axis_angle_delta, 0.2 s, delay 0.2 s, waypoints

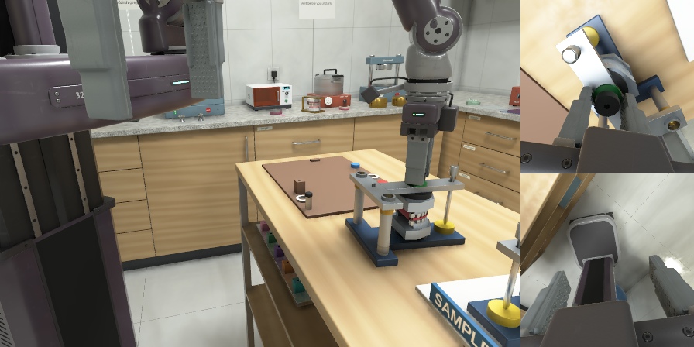R 315 -152 1165, 0 0 -100, 0 -100 0, 94. L 484 261 988, 1 0 -100, -15 -99 0, 36. Base. Camera 489 -351 1187, -42 85 -33, 90 44 -3

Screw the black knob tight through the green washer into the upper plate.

right position: 0.0 0.0 0.0; rotation: 0.42 -0.91 -0.06 0.1
left position: -0.1 0.0 0.0; rotation: -0.01 0.00 1.00 48.8; gripper: 3.7
base: 0.0 0.0 0.0
